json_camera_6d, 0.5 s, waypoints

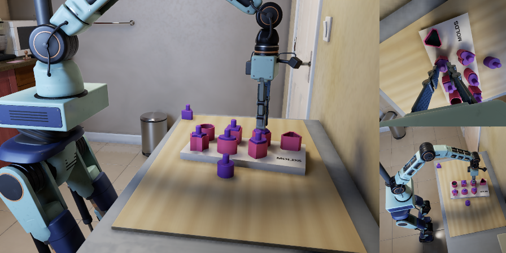R 206 -19 931, 1 95 31, -38 29 -88, 26. Base. Camera 1251, -1 -95 -33
{"arm": {"position": [0.206, -0.019, 0.931], "rotation": [0.926, 0.107, -0.361, -0.377, 0.289, -0.880], "gripper": 0.026}, "base": [0.000, 0.000, 0.000]}

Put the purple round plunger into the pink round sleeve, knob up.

{"arm": {"position": [0.176, -0.042, 0.882], "rotation": [0.926, 0.106, -0.362, -0.377, 0.288, -0.880], "gripper": 0.026}, "base": [0.000, 0.000, 0.000]}
